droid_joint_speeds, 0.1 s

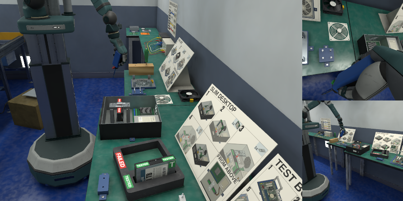R joints -52 46 100 20 18, 362 431 233, -38 -18 -91, 73 54 -41, 36, tips 17 21 124, 20 71 124, 4 72 125. Torso joints 857. Base. Camera 1652 250 661, -85 25 -47, 27 96 2

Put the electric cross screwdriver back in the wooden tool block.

[-0.46, -0.17, 0.24, -0.28, -0.20, 0.78, 0.000, 0.000, 0.000, 0.000, 0.000, 0.000, 0.000, 0.000, 0.000, 0.000, 0.000, 0.000, 0.00]
